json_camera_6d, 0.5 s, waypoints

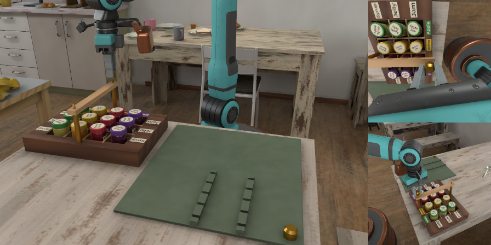R -224 -156 1041, 1 91 42, 6 -42 91, 24. Camera 467, -1 -91 -42
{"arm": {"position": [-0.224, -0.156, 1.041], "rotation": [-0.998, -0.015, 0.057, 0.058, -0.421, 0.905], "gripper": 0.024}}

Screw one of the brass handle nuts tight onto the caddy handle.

{"arm": {"position": [-0.223, -0.153, 1.042], "rotation": [-0.998, -0.014, 0.057, 0.058, -0.422, 0.905], "gripper": 0.000}}
